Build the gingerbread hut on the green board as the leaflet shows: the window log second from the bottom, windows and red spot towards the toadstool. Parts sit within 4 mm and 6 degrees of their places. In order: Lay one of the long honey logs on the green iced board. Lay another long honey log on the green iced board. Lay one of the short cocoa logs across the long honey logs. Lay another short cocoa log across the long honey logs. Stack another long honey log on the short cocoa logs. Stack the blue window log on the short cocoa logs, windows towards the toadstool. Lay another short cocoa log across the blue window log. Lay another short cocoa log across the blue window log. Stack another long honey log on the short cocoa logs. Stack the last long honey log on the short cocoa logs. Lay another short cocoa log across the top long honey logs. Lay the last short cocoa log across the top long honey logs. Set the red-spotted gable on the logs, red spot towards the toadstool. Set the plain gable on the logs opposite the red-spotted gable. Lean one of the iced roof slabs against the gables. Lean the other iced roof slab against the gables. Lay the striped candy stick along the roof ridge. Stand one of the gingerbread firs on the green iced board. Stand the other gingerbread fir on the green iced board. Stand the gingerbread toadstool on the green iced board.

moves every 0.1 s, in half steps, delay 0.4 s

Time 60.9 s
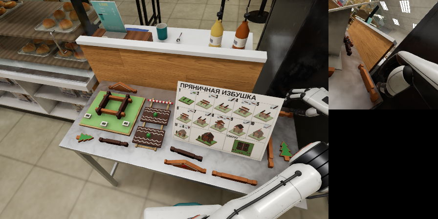C553 R638691385477585548457447573026t521543676i534590678m509590678r486557594l469556584e586622287

R478494504478524510500
R478496504478524510500
R478498504478524510500
R480502504476524512500
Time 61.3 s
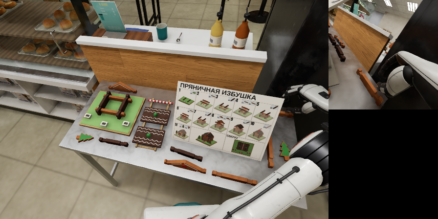C553 R634689385477590537477458588026t521543676i534590678m509591678r486557594l469556584e580607287

R482506504476524510500
R484508504478524510500
R486512504478524510500
R490514504478522510500
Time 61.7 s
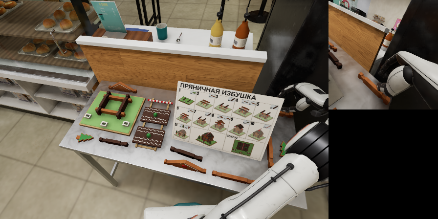C553 R630689386473593526497473596026t521543676i534590678m509591678r486557594l469556584e573598287

R490516504480520508500
R494518500488514506500
R496516498494506502500
R498510498498502500500
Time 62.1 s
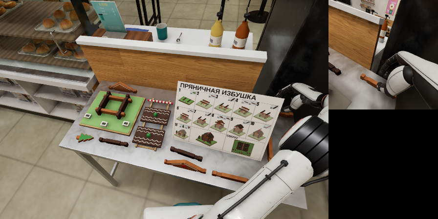C553 R627692387468594515517490598026t521543676i534590678m509591678r486557594l470556584e569595289

hold
hold
hold
hold
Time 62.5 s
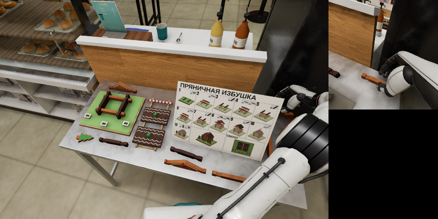C553 R626696387465593509526500597026t521543676i534590678m509591678r486557594l469556584e568595291

R498504498
R500512498500500498500
R500526498
R498534498t500502500i500498500m500498500
R498532498t500504500i500496500m500496500
R498520498m500496500
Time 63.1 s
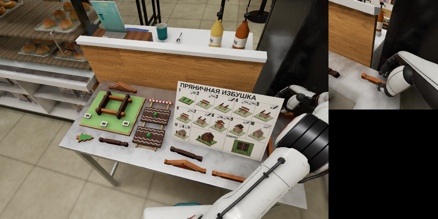C553 R626696387466593510526499597026t521543676i534590678m509591678r486557594l469556584e568595291

R498506498t500504500i500496500m500496500
Rt500503500i500497500m500496500
R498498498t500503500
Rr500500499
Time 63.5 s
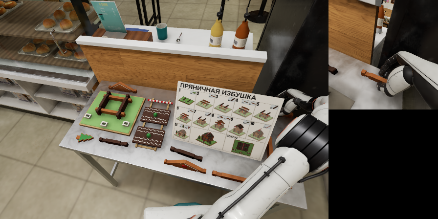C553 R626703387466594509526500597022t521544676i534588678m509589678r486557594l469556584e570598292

R498496498t500507498i499497499m500497499r500501496l501500497
R498478498t501512496i499494498m499495497r500500496l501501496
R492456500r500500496
R476432504t501511497i499493498m499494498r500500496l501501496
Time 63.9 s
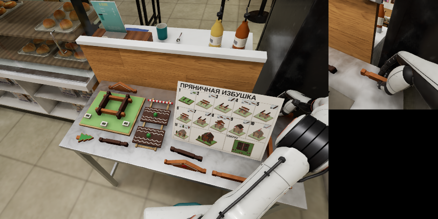C553 R626704387466594510526499597014t522548676i534584678m509584678r486557594l469556584e570599292

R454426509m500494498r500500496
R434424513r500501496l501501497
R418432515r499501496l500501497
R406438519
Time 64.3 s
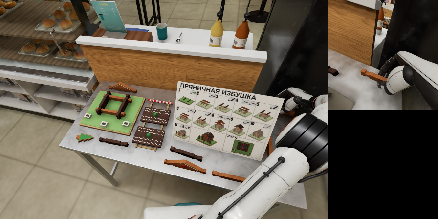C553 R625698387466594510526499597011t522550676i533583678m508583677r486557589l470557580e569596291

R404446519r499501496l500501497
R400454519
R398460521l500501497
R394468523r500502498
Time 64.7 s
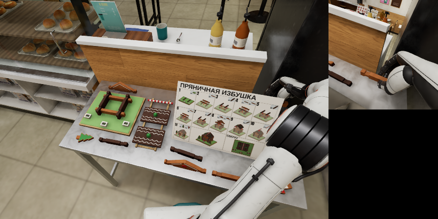C553 R610683390467594510526499596011t521550676i533583678m509583677r486558584l470558576e558584288

R394472525
R394478525
R394482527
R390486528
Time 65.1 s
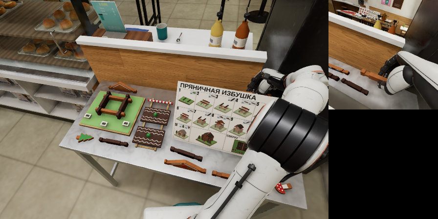C553 R588674395467594510526499596011t521550676i533583678m509583677r486559581l469559573e545574285

R392488527
R392490527502500502500
R392494529
R392496529
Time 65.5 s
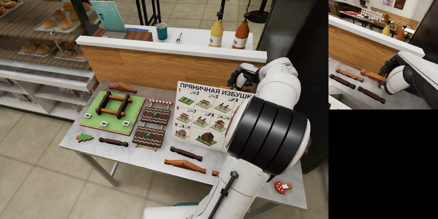C553 R565670401467594510526499596011t521550676i533583678m509583677r486560580l469559572e534569283

R392496529
R396498527
R394498529
R394500529
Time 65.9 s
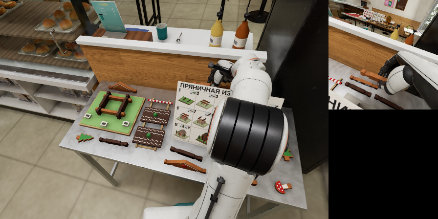C553 R542669408466594510526499596011t521550676i533583678m509583677r486560580l469559572e525566282

R394500529
R394502527
R394502527
R394502525
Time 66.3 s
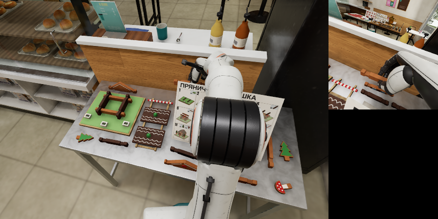C553 R518669415466594510526499596011t521550676i533583678m509583677r486560580l469559572e518566283

R394502525
R396504523500502502500
R392504523
R392504519
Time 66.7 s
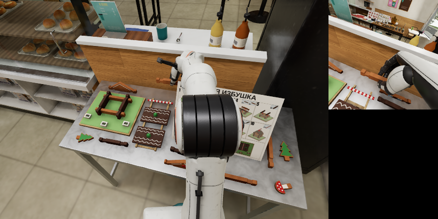C553 R495670422466594510526499597011t521550676i533583678m509583677r486560580l469559572e512567287

R392504515
R392506513
R390508510
R392510501
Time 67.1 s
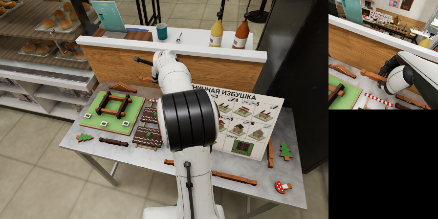C553 R472672427466594509527500596011t521550676i533583678m509583677r486560580l469559572e504571293

R392512493
R398516483
R402518475
R412522473
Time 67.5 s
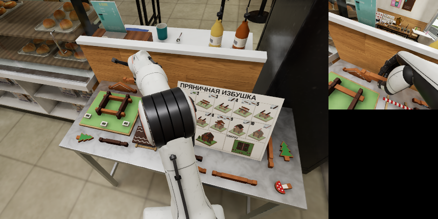C553 R447674430466594510527500596011t521550676i533583678m509583677r486560580l469559572e495575298

R428526477
R450530483
R470528488
R488526494
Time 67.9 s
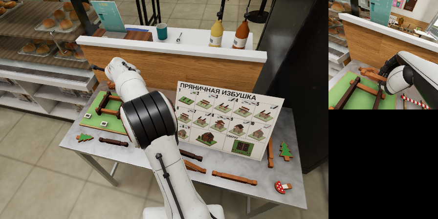C553 R425678426466594510527500596011t521550676i533583678m509583677r486560580l469559572e486580300

R496518496
R500510496
R502502498
hold
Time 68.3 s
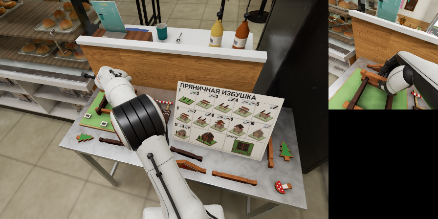C553 R415685423466594510527499596011t521550676i533583678m509583677r486560580l469559572e479583301

hold
hold
hold
R504496498
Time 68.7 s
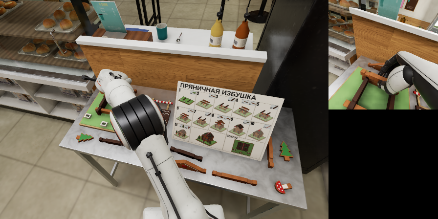C553 R414687423466593510527499596011t521550676i533583678m509583677r486560580l469559572e479584302

R506496498
R506496498
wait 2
R502506498504502498500
R500514496506504498500
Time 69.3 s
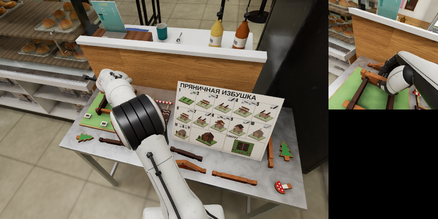C553 R415687423466593510527499596011t521550676i533583678m509583677r486560580l469559572e479584302

R500518496504502500500
R502516498
R504514498
R502510498t501509498i499496499m500496499
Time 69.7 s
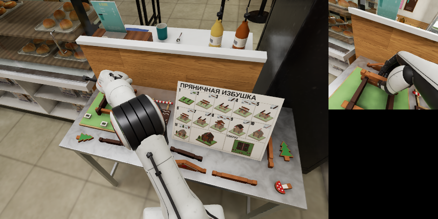C553 R415688423467594512528498596011t521550676i533583678m509583677r486560580l469559572e479584302

Rt500503499i500499499m500499499
Rt500499500i500501500m500501500
Ri500501500m500501500
Rt500498500i500502500m500502500
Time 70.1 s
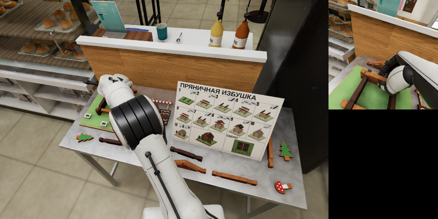C553 R415692423467593513528497596011t521550676i533583678m509583677r486560580l469559572e478585303

Rt500498500i500502500m500502500
R502498498t500496500i500503500m500503500
Rt500497500i500503500m500504500r500499502l501498503
Ri500503500r500499505l500498505
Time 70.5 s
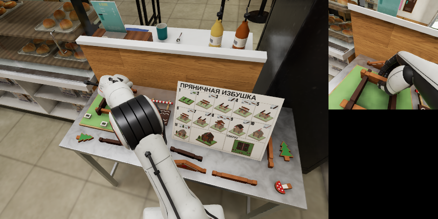C553 R415692423466593513528497596014t521548676i533584678m509584678r486560580l469559572e478586303

Rt500499500r500496507l501496505
Rr500498508l501498506
Rr500500506l501500505
Rr500501505l501500505
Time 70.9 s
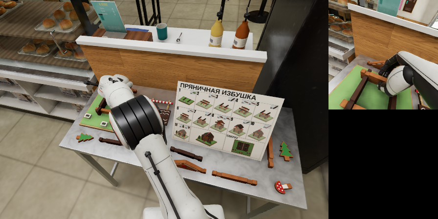C553 R415692423466593513528497596022t521545676i533588678m509588677r486559581l469558574e478586303

Rr500500503
Rr500500503l500500502
R502494498t500499500r500500502l500500502
R502480498
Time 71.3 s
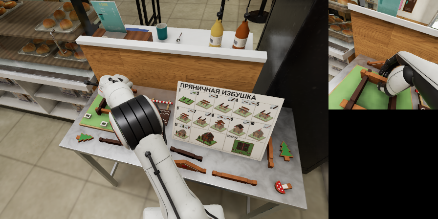C553 R415692423467593513528497596023t521544676i533589678m509589677r486558590l470556581e478586303

R504462498t500501500i500498500m500498500
R520446498t500504500i500496500m500496500
R540442497m500496500
R570460497t500503500i500496500m500496500
R594484497498502498500t500499500i500501500m500501500
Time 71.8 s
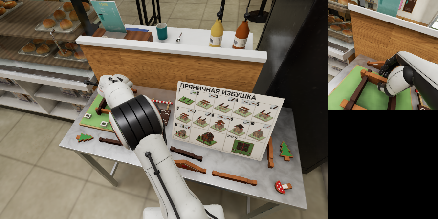C553 R415691423466593513528497596024t521543676i533589678m509589677r486557594l470555585e478585302

R608502499496510494500t501503499i500499499m500499499r500500499l500500499
R604506499494516490500t500501500i500499500m500499500r500499500l501500500
R604508499492520486500i500499500m500499500
R606510497492522484500t500504499i500498500m500498500r500500497l500501498
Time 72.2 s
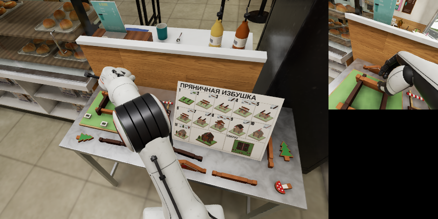C553 R423681423467593514528496596016t521547676i533585678m509585678r486557594l470555585e483579298

R606508499492522482500t501511497i499495498m500495498r500500496l500500496
R604508499492522482500t501511497m499495498r500500496l501500496
R602510499490524482500t500496502i500501501m500502501r500500503l500500502
R604510499490524482500t499494502m500502501r500500503l500500503
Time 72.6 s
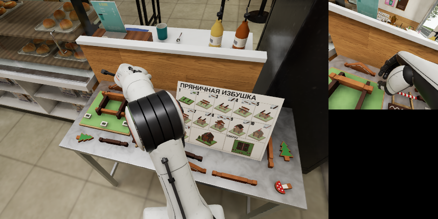C553 R446682423474596513538498593014t521548676i533584678m509584677r486557594l470555585e490576297

R602508501492522482500t500499500i500500501m500499500r499501499l500501500
R604508501492522482500t500497501i501501500m500501501r500500501l500500501
R604510499492524482500m500502501
R602512499492524482500
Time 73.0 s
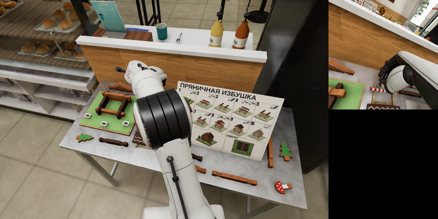C553 R469685423487599510552499585002t522557674i533580676m508580676r486557591l470556581e493576298

R592514501492522482500
R580520501492522482500
R560526501494520484500
R536530502496514488500
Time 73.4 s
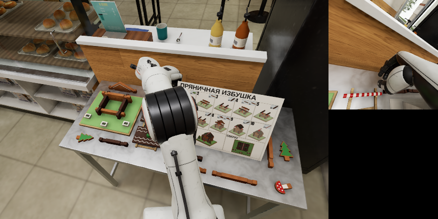C553 R492687423500600504566497575011t522551676i534583678m509583678r486557593l470556584e497578301

R518528500498508492500
R508522498
R502512498500502498500
hold
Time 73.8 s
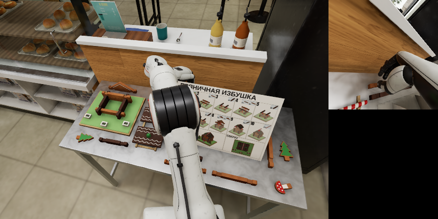C553 R510691423511599498576493564013t522549677i534584678m509584678r486557594l470556584e498583308

hold
hold
hold
hold
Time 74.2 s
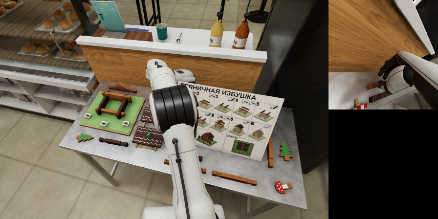C553 R512696423514599496579491561013t522549677i534584678m509584678r486557594l470556584e498586311

hold
R500498498
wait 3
R502506498
R502512498498500498500
R502514498
R498510498
R494506498
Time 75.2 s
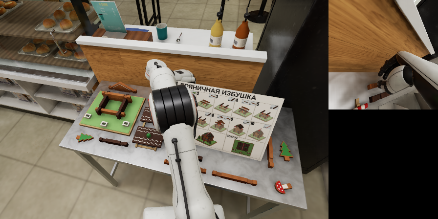C553 R512696423514599496579491561013t522549677i534584678m509584678r486557594l470556584e498586311

R488504500
R476500504
R462500507
R454498509
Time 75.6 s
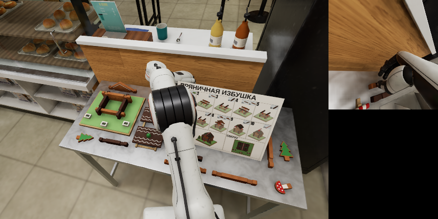C553 R512699423515599495578491561013t522549677i534584678m509584678r486557594l470556584e497588313

R452498511
R452498511
R450498511
R454498509
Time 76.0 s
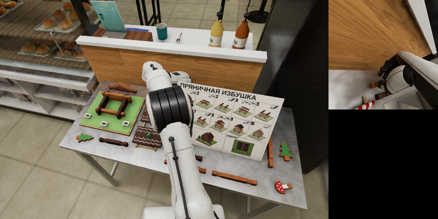C553 R507700424515599495578491561012t521549677i534584678m509584678r486557594l470556584e495590314

R460498509
R472498504
R484498502
R494494500
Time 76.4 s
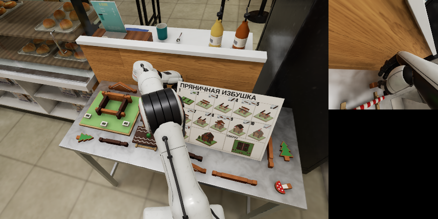C553 R496700427516599495579491561012t521549677i534584678m509584678r486557594l470556584e490594316

R500492500
R502486498
R504484498
R504488498
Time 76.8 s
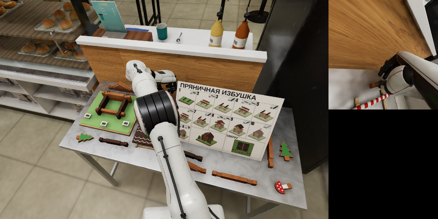C553 R489700428516599495579491561012t521549677i534584678m509584678r486557594l470556584e486597317

hold
hold
hold
R508496494498484502500t500495500i500505500m500505500
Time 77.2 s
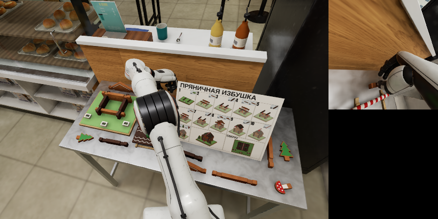C553 R489697428515599495578491561013t521549677i534584678m509584678r486557594l470556584e487596316

R516496490496470502500
R522494486496466502500
R520496486496466502500
R518494488498466502500
R518494488498466502500
